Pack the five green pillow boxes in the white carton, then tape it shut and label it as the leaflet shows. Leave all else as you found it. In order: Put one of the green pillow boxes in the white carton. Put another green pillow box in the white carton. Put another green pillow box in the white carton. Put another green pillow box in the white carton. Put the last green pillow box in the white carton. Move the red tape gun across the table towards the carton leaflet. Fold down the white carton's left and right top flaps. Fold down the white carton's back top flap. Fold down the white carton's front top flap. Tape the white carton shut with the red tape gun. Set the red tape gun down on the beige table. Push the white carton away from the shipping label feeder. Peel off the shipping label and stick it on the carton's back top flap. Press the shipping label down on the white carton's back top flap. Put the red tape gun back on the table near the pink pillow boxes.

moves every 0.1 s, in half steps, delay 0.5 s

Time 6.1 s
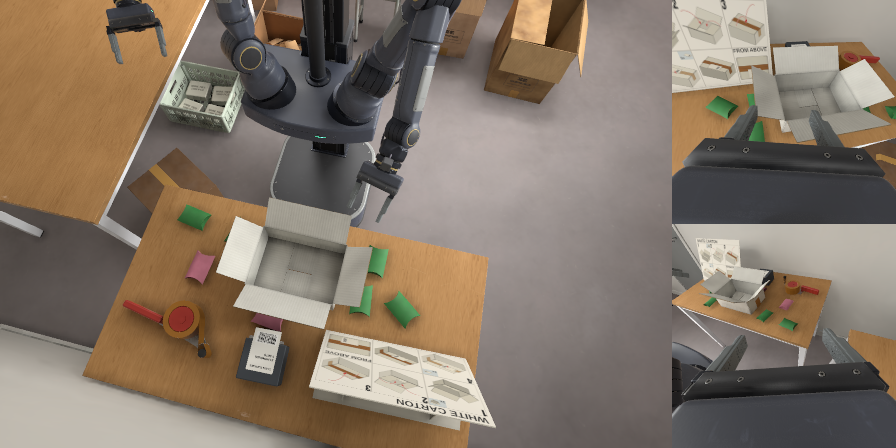C570 R361713448518548414402500479110e420649495 L516749343464560428410498543075e547652429

L517574480510492494500
L503552483
L498526492
hold
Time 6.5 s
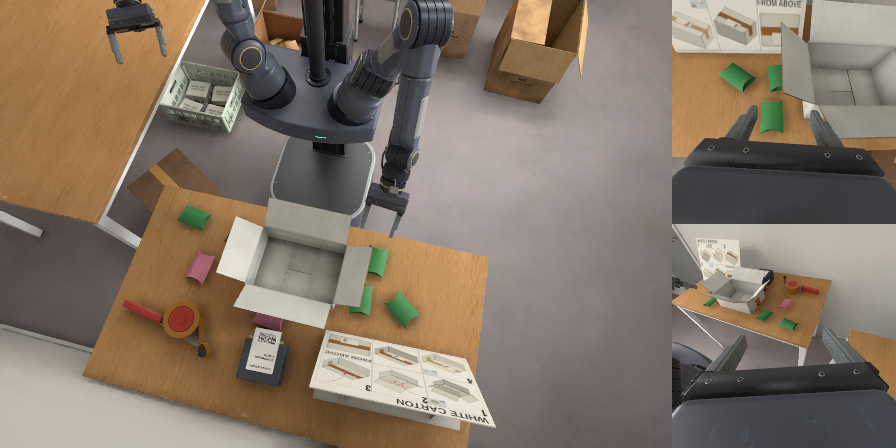C570 R361713448518548414402500479110e420649495 L525770338478572434405498530075e539658408

hold
hold
hold
hold
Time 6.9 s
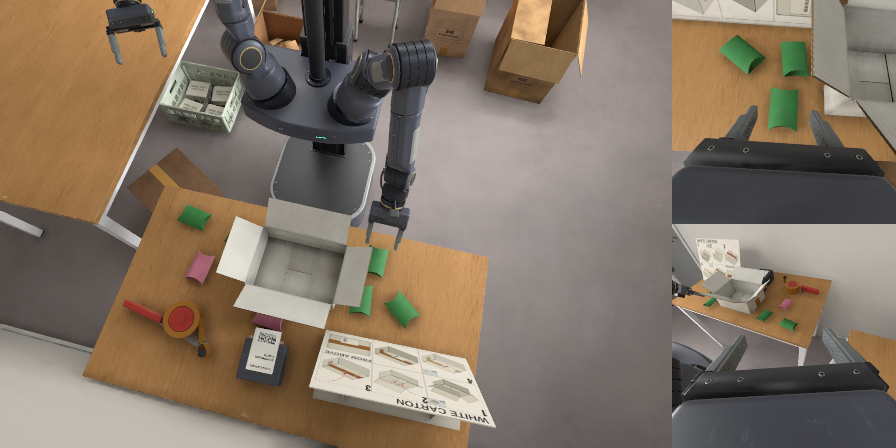C570 R361713448518548414402500479110e420649495 L528785334484577438403500525075e533666396

L502496501
hold
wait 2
L497518493
L495540485
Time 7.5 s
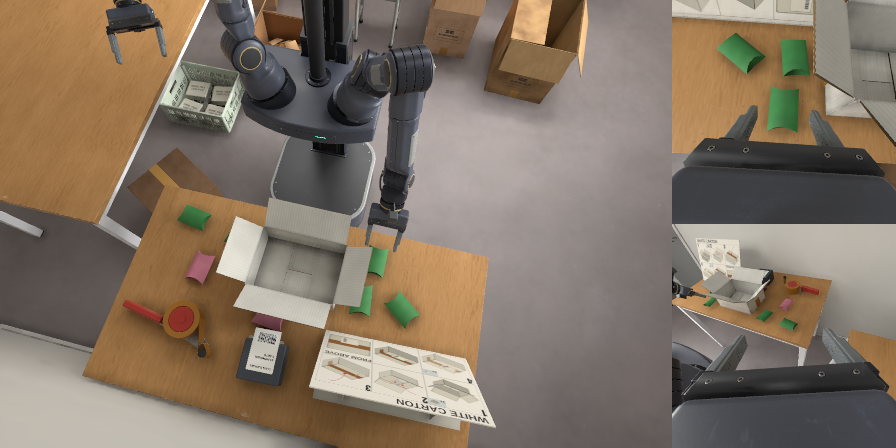C570 R361713448518548414402500479110e420649495 L528785334484577438403500525075e533666396

L496556479
L496560476500500500497
L494552478
L496542484
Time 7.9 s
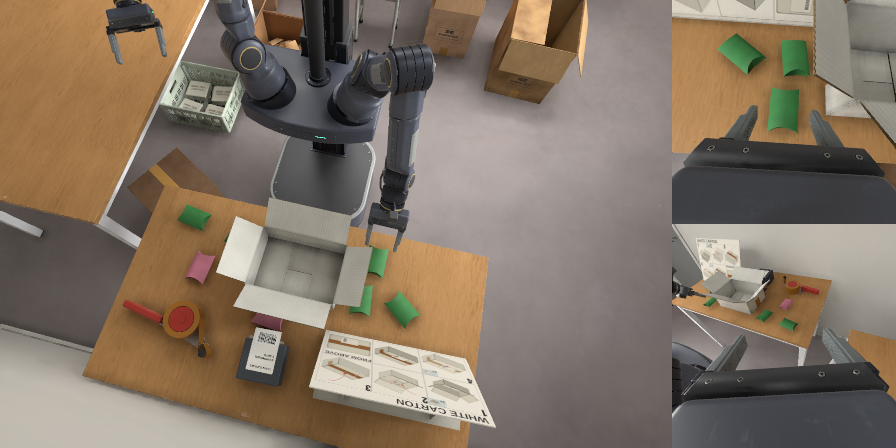C570 R361713448518548414402500479110e420649495 L528785334484577438403500525075e533667395

L497534486
L497526489
L500514493500500500497
L501504498
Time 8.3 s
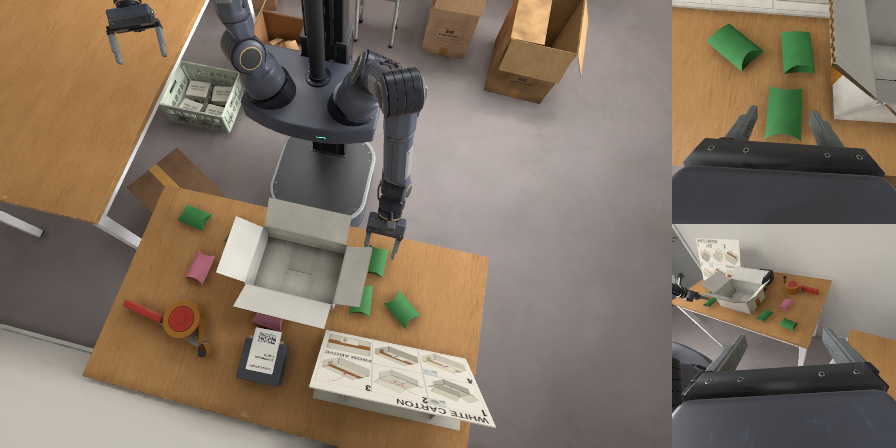C570 R361713448518548414402500479110e420649495 L526797329484577438403500525075e528677384

L501498503498498499497
L501498503
L499498502500500500497
hold
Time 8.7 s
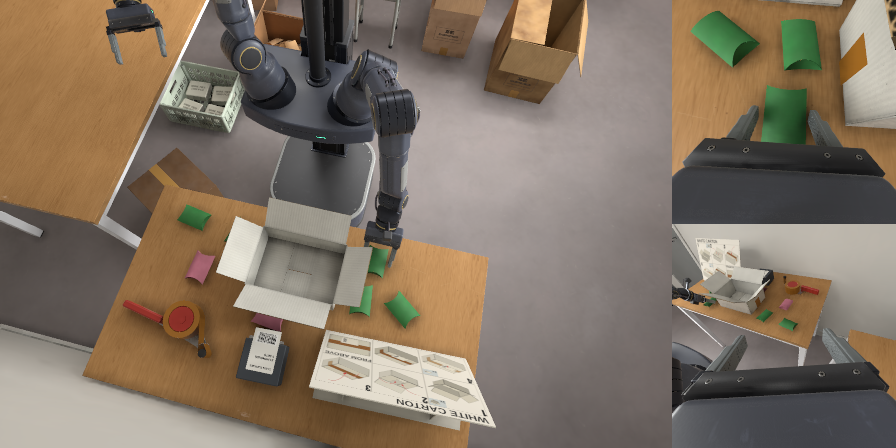C570 R361713448518548414402500479110e420649495 L526804326484577438403500525069e527683380

L502498501499500502497
hold
hold
R512514484505510499500 L503476511
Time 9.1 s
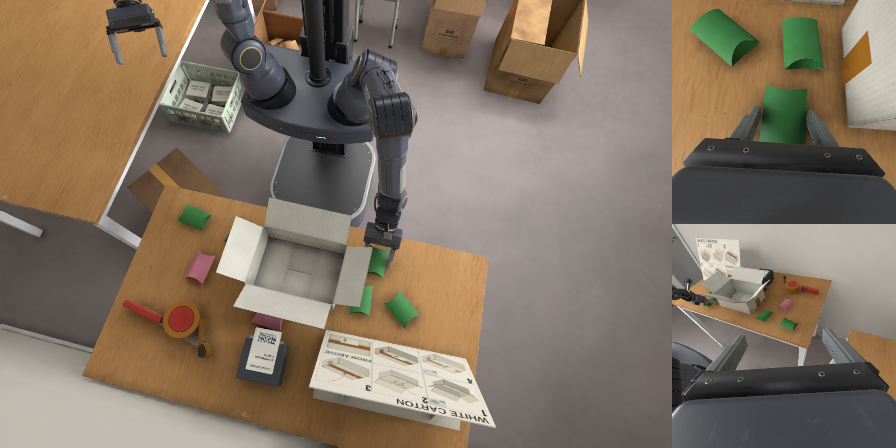C570 R361713448518548414402500479110e420649495 L526804326485577438403500524063e526683379

R524530463510520499500 L506448525
R536542447515528498500 L510424534
R541550439518534497465 L510412541
R546554432518534497500 L512414549
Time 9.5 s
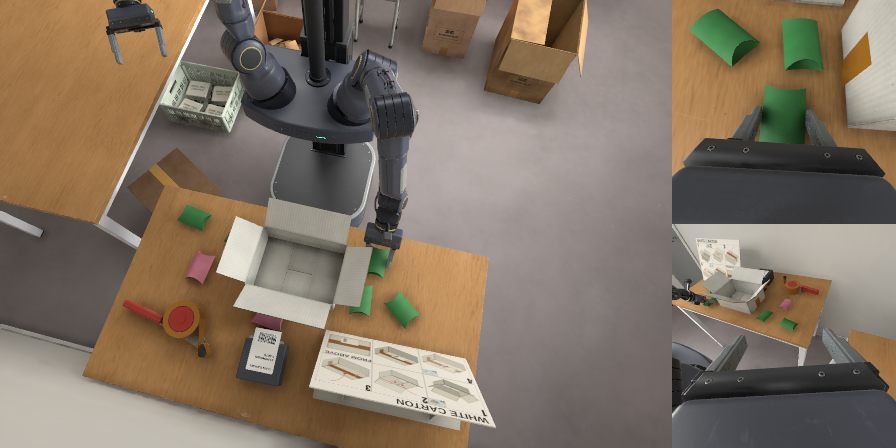C570 R361713448518548414402500479110e420649495 L526804326484576437403500524062e526683379

R549556427517532499500 L516420559
R551558423514528499500 L517426569
R552560424513524498500 L513430571503502499500
R551558426511520497500 L495436555508502498500
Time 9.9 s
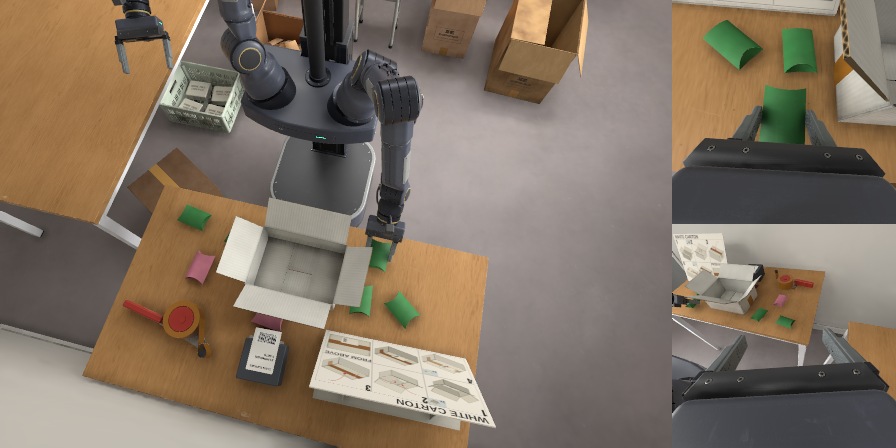C570 R367720439506555417400503495110e433650499 L527792331484576437403500524062e531670391

R552558424510516499500 L476440537516500496500
R546548434507514500500 L458456508519500495500
R539540446505512499500 L450472482517500494500
R533536452504510498500 L446484473519500495500
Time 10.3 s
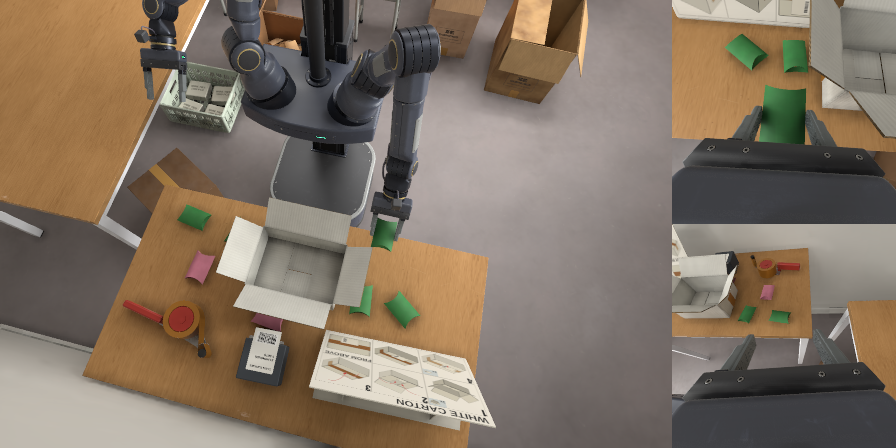C570 R377732423489565424402503517075e439651500 L530776344484576438403500524062e539656412

R538542444507510497500 L430488465516500496500e477508461
R547550433507512500500 L413490455513500498500
R553556420507516500500 L400494445508500498500
R553556420507516500500e413532318 L403498444
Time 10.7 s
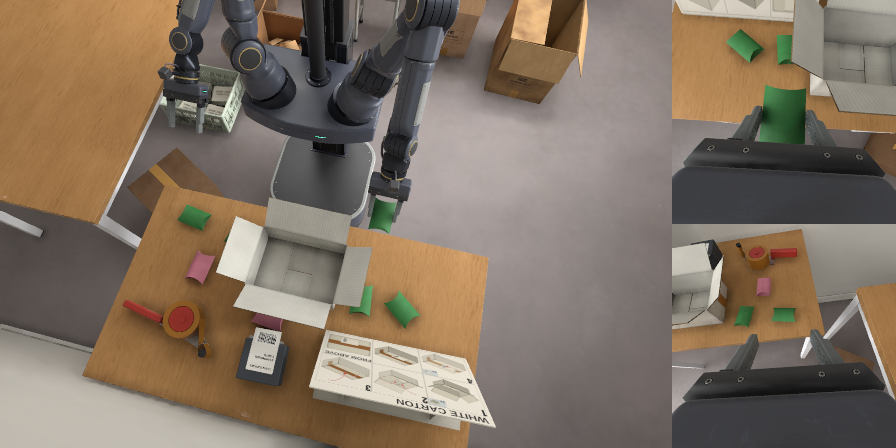C570 R387744408480570431404502529075e423649498 L525765349486583446403500525062e546653425

R555556423507514500500e451544321 L405498445
R556554426504510500500 L406498446502500501500
R556556426503506499500 L405504445499500502500
R555556423 L405512445492500502500
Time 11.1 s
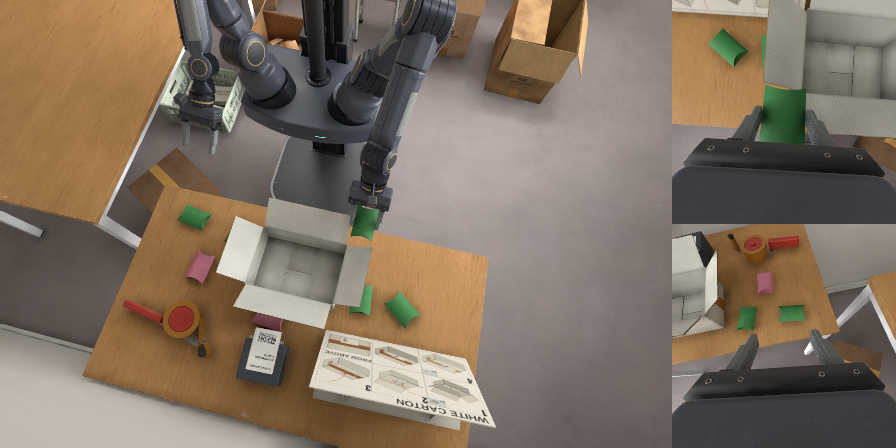C570 R396754395476573436407502537075e394652476 L509762340489589456403500525062e539655414

R552558424500502500500 L408524447485500502500
R547560430 L414536449478500506500e395532472
R528558445 L431538456477500507500e393532485
R506550466 L448530466481500505500
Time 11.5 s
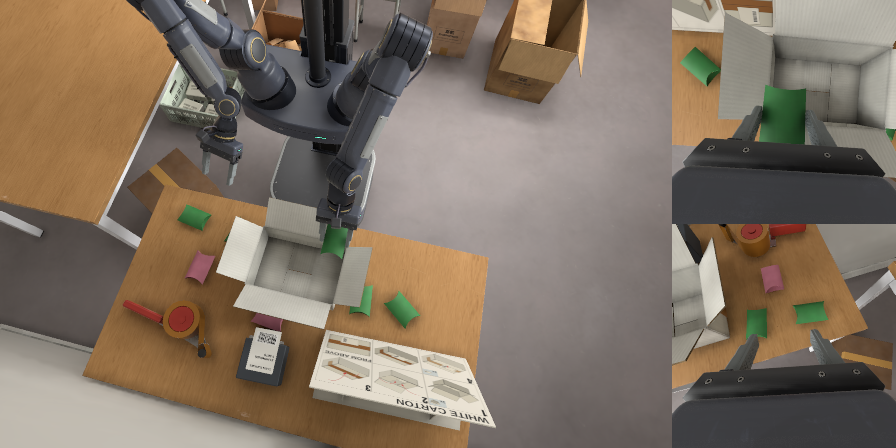C570 R408766378470576443411500546075e388662440 L488762328489590458403500524062e526661402

R497532486 L471514483486500503500
R498514496 L489504496
L502498501
hold
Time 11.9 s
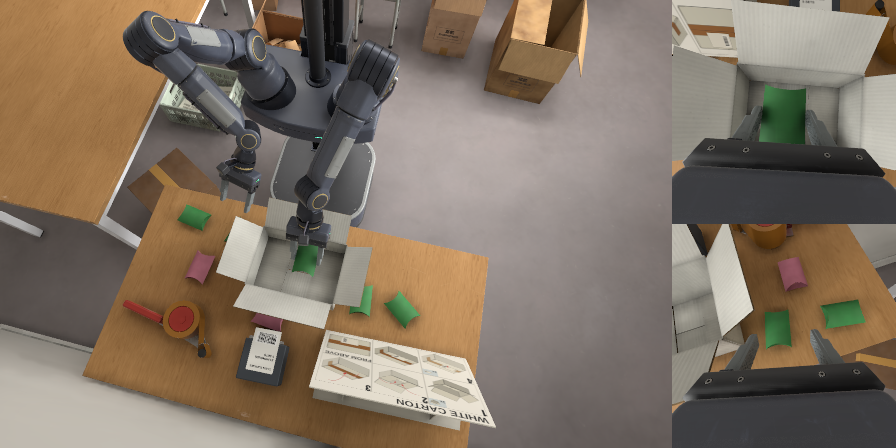C570 R418779361470577444412500547075e392676418 L469769316487584448403500524062e506667396

hold
hold
hold
R501496503
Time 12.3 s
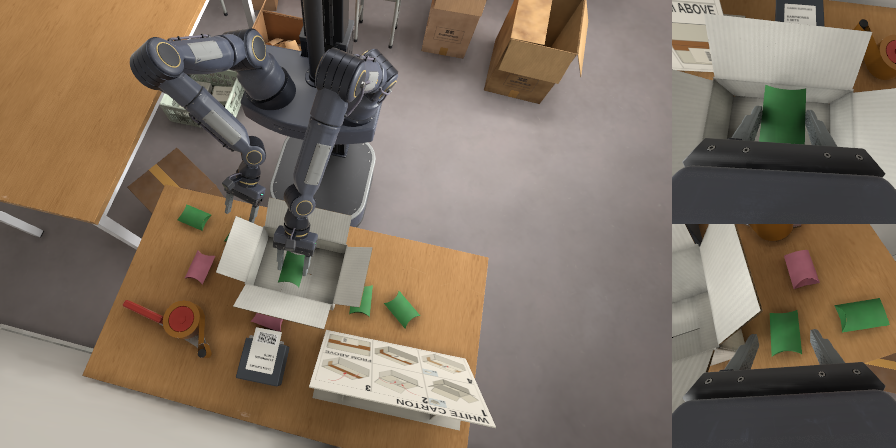C570 R418785358470577443412500547075e392680415 L463772313485580441403500524062e498670396

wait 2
R502498501
hold
R500504500 L502506501
R497522493 L500526500
